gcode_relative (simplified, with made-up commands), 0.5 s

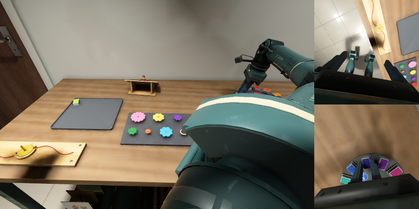R 95 -780 33, 17 6 -98, 31 -95 -1, 21. L 462 4 225, 0 0 -100, 0 -100 0, 110. Base. Head -54 37. Camera 80 -70 394, 47 -65 -60, -81 -59 0

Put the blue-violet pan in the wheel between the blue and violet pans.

T1 G91 G1 X0.0 Y0.0 Z0.0 A0.0 B0.0 C0.0 S31.2
